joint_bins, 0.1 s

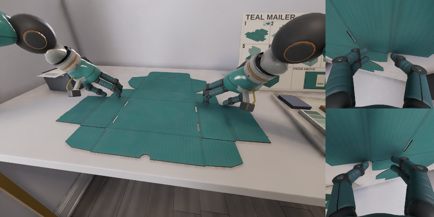R joints 66 50 -67 97 46 -53 -25, 580 -117 24, 53 26 -81, -14 97 22, 50, tips 0 -34 146, 12 33 147, -12 33 147. L joints 58 65 -60 95 63 -43 -47, 583 255 25, 51 -26 -82, 15 97 -22, 50, tips 0 34 146, 12 -33 147, -12 -33 147. Torso joints 472. Base. Head 8 34. Camera 195 12 241, 82 11 -56, 13 -99 0

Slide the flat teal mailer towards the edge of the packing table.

124 132 128 141 121 122 137 108 128 128 128 128 128 128 128 128 128 122 134 129 141 121 128 136 106 128 128 128 128 128 128 128 128 128 128 128 128 128 128 128
